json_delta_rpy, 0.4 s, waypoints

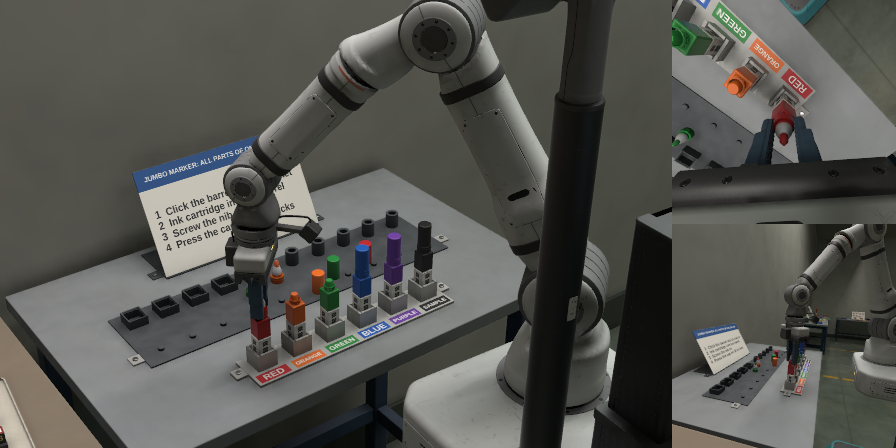R 408 299 114, 0 0 -100, -78 63 0, 23. Base. Camera -820 907 1036, 74 -45 -49, -52 -85 -1

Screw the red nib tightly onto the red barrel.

{"arm": {"position": {"x": 1.1, "y": 0.2, "z": -0.2}, "grip": 0.34}}
